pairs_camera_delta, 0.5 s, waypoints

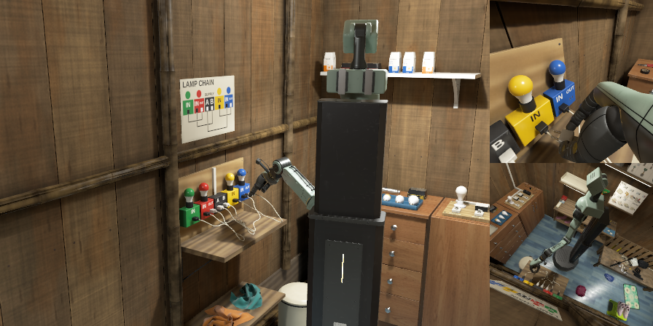R 36 145 2373, -61 74 28, 18 -21 96, 9, tips 19 36 149, 21 73 150, 9 54 76, -13 52 68. Base. Camera 843, 0 -97 -22

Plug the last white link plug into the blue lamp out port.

position x=+29 y=+0 z=+111 rotation rx=+0.3 ry=+18.6 rz=+3.5 grip=-9 thumb thumb_x=+1 thumb_y=+15 thumb_z=-4 index index_x=+2 index_y=-14 index_z=-4 middle middle_x=+0 middle_y=-1 middle_z=+1 ring ring_x=+0 ring_y=-1 ring_z=+0
